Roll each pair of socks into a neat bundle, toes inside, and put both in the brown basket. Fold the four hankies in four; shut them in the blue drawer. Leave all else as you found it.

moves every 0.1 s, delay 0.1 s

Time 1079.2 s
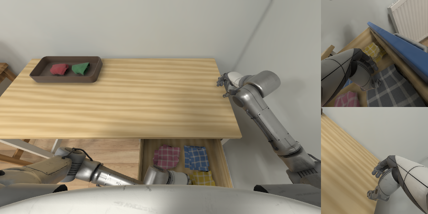C556 R578633366498599516486483598051t513517634i525584635m507584635r489584632e618621260 L523704264506600500400506500028t515471634i525427635m506427635r489427631e412633276 E500556

hold
L499494500500500499500
L499488500500500498500
L498481500501500498500
L496476500501500497500
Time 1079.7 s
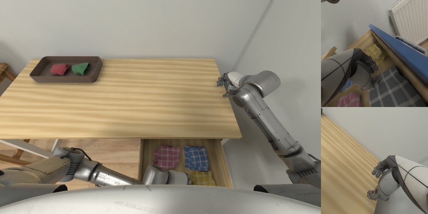C556 R578633366498599516486483598051t513517634i525584635m507584635r489584632e618621260 L523700264509600500400509500028t515471634i525427635m506427635r489427631e410632276 E500556

L495473501500499496500
L492474502500499496500
L489476502500499496500
L486478502500499496500e479489502
L483479502500499495500e477488501
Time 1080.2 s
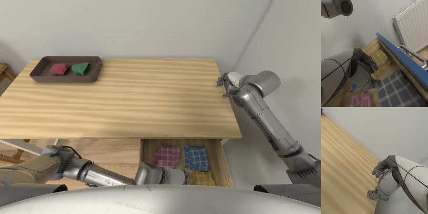C556 R578633366498599516486483598051t513517634i525584635m507584635r489584632e618621260 L519686266516599501401516498028t515471634i525427635m506427635r489427631e400628277 E500556

L481480502500499496500
L480481502500499496500
L479483503500499496500
L478485503500499496500
L477486503501499496500
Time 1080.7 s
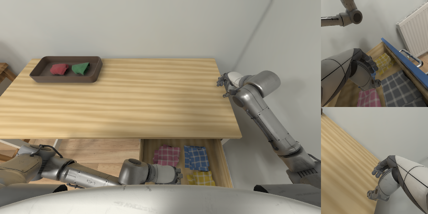C556 R578633366498599516486483598051t513517634i525584635m507584635r489584632e618621260 L508676268524597501403524496028t515471634i525427635m506427635r489427631e386621274 E500556

L476487503501498496500
L476487503500498496500
L476488503500499497500
L476490504500499497500
L475490504500498497500
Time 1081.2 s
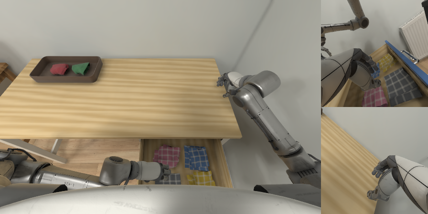C556 R578632366498599516486483598051t513517634i525584635m507584635r489584632e619621260 L496669270530595502405530494028t515471634i525427635m506427635r489427631e372611267 E500556

L474491504500498497500
L475493503500499497500
L475494503501499497500
L474495504501499497500
L475496504500499498500
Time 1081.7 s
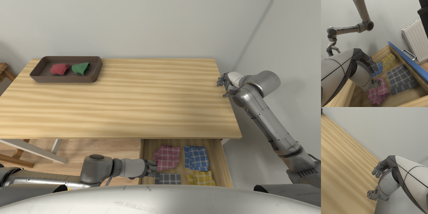C556 R578632366498599516486483598051t513517634i525584635m507584635r489584632e619621260 L482665273536593504407536492028t515471634i525427635m506427635r489427631e360599258 E500556

L479498503500499498500
L485499502
L492499500
L498499499500499500500
hold
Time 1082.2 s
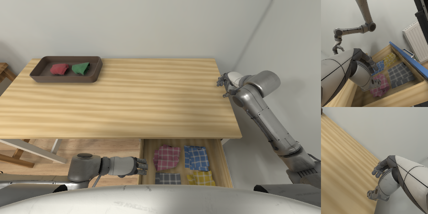C556 R578632366498599516486483598051t513517634i525584635m507584635r489584632e619621260 L475665274538593504408538490028t515471634i525427635m506427635r489427631e356594254 E500556

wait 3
L501500500
hold
L501499499
hold
hold
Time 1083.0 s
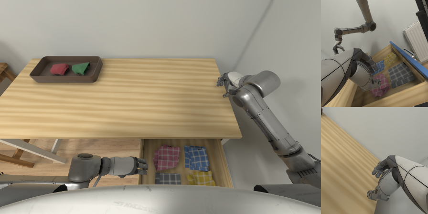C556 R578632366498599516486483598051t513517634i525584635m507584635r489584632e619621260 L476665274537593504408538490028t515471634i525427635m506427635r489427631e356594254 E500556

hold
L504498500500497500500t500503500i500497500m500497500r500497500
L508497502500494501500t499507500i500494500m500493500r500493500
L512495503500491502500t498510500i500491500m500490500r500490500
L515495504499488503500t499509500i500491500m500491500r500491500
L517494505499487503500
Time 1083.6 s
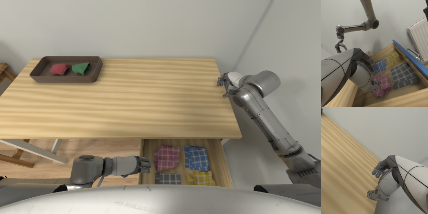C556 R578632366498599516486483598051t513517634i525584635m507584635r489584632e619621260 L479663275535593507409536480043t514479634i525420635m506419635r489418631e359601248 E500556

L517495506500487502500
L517496505500487502500e519527485
L516496505500486503500
L516496506499486503500
R500499499 L515497506499487502500
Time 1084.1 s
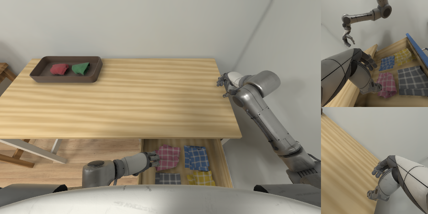C556 R578633366498599516486483598051t513517634i525584635m507584635r489584632e619621260 L488661279527595513415530457051t513483634i525415635m506415635r489415631e370616240 E500556

L515498505499487502500
L515499505499487502500
L515500506499487502500
L515501506499487502500
L514501506499486502500
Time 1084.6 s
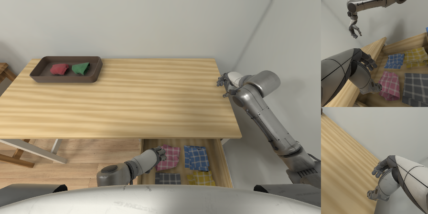C556 R578632366498599516486483598051t513517634i525584635m507584635r489584632e619621260 L496661283520597516427526436051t513483634i525415635m506415635r489415631e387630232 E500556

L514501506498486502500e536520490
L515503506498487502500
L514503506499487502500
L513503507499487502500
L513504507498487502500
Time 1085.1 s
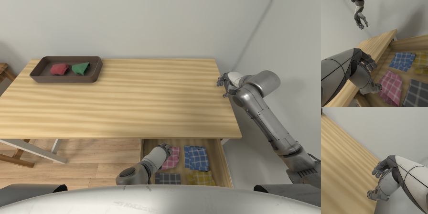C556 R578633366498599516486483598051t513517634i525584635m507584635r489584632e618621260 L504663287512598517445521419051t513483634i525415635m506415635r489415631e407639226 E500556

L512505506498487502500
L511505507498487502500
L511507507498487501500
L510509508498487501500
L509513508498489501500e527504500
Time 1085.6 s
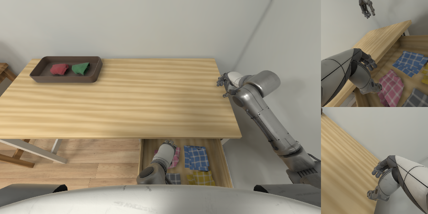C556 R578633366498599516486483598051t513517634i525584635m507584635r489584632e618621260 L511666292506599514466515407051t513483634i525415635m506415635r489415631e426643221 E500556

L509518508498490501500e523503502
L508521508498490501500e521501501
L506521507498491500500
L504522506498492500500
L502522506498493500500
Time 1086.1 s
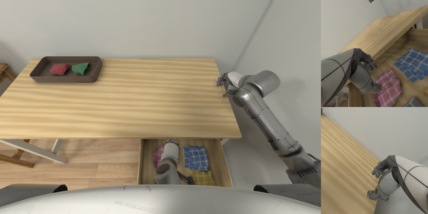C556 R578633366498599516486483598051t513517634i525584635m507584635r489584632e618621260 L515677296502599510484510402051t513483634i525415635m506415635r489415631e436644221 E500556

L500522505498495500500
L499523504
L499523504500499500500
L499523504499499500500e499502508
L499522506
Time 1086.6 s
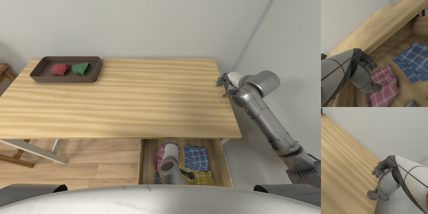C556 R578633366498599516486483598051t513517634i525584635m507584635r489584632e618621260 L515690299500600508491508401051t513483634i525415635m506415635r489415631e439645223 E500556

L499521508498500500500
L499516508
L499511506499500500500
L500505503
hold
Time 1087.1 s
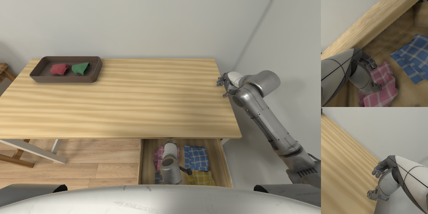C556 R578632366498599516486483598051t513517634i525584635m507584635r489584632e618621260 L515700303500600505491505400051t513483634i525415635m506415635r489415631e439645227 E500556

hold
hold
hold
L498499499
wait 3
L500500501
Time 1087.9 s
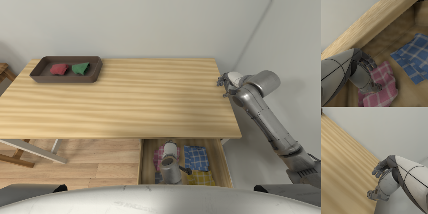C556 R578632366498599516486483598051t513517634i525584635m507584635r489584632e618621260 L515699303500600505491505400051t513483634i525415635m506415635r489415631e439645227 E500556

L500502502499500500500
L501504504
L501505504498500500500
L500506503
L500507502499500500500
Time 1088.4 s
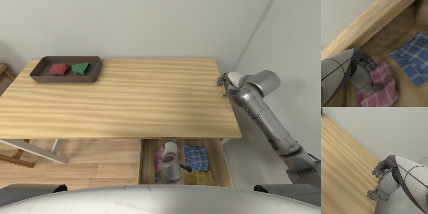C556 R578632366498599516486483598051t513517634i525584635m507584635r489584632e618621260 L516702305500600502491502400051t513483634i525415635m506415635r489415631e441645229 E500556

L500508501499500500500
L499507500
L499506499
L499504499
L499502499
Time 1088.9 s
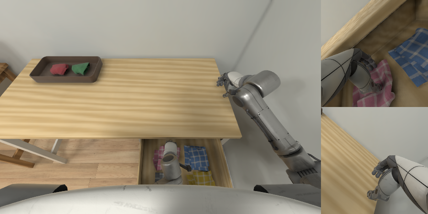C556 R578632366498599516486483598051t513517634i525584635m507584635r489584632e618621260 L516706305500600501491501400051t513483634i525415635m506415635r489415631e441645230 E500556

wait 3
L499501500500500500500t500500499
hold
L499502499
hold
L499501499
